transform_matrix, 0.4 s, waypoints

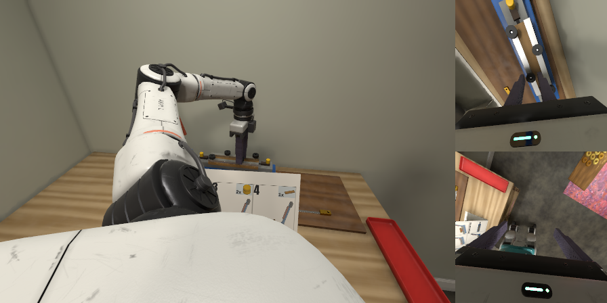R 435 -72 460, 0 0 -100, 0 -100 0, 128. L 255 721 126, 0 0 -100, 56 83 0, 34. Base. Head 80 32. Camera 86 88 564, 15 83 -53, 98 -18 0
right matrix: 1.000 0.000 0.000 0.435 0.000 -1.000 0.000 -0.072 0.000 0.000 -1.000 0.460; gripper: 0.128
left matrix: -0.831 0.556 -0.003 0.255 0.556 0.831 0.000 0.721 0.002 -0.001 -1.000 0.126; gripper: 0.034
base: 0.000 0.000 0.000
head: 1.389 0.560

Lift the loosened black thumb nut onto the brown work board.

left matrix: -0.079 0.997 -0.002 0.255 0.997 0.079 0.001 0.721 0.001 -0.002 -1.000 0.126
